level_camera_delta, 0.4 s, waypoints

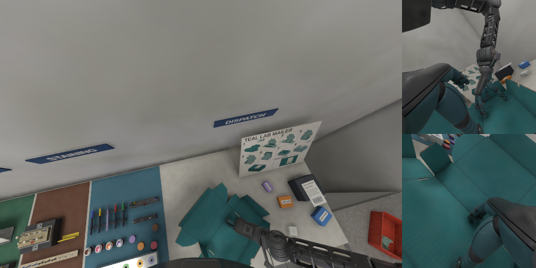R 191 845 -147, -1 100 -1, -91 0 40, 88, tips 15 -6 125, 23 100 125, 8 96 123, -10 41 65. L 51 733 -289, 46 72 52, -48 69 -54, 96, tips 15 11 123, 23 -104 125, 6 -104 126, -10 -40 66. Base. Head 0 66. Camera 861, 0 91 41, 100 0 0

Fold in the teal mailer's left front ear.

R505509501499501497501t500501500i500500500m498503502r500500500 L568493441500500500500t500499500m500500500r500500500 B500500500
